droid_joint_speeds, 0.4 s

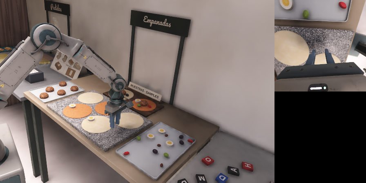R joints -6 39 -16 95 13 49 55, 603 -50 885, -1 0 -100, -94 -34 1, 32. Torso joints 490. Base. Camera 110 -804 1489, 58 70 -42, 80 -60 9

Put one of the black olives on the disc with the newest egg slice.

[0.39, 0.27, 0.00, -0.53, 0.02, 0.27, -0.29, 0.71, 0.000, 0.000, 0.000, 0.000]
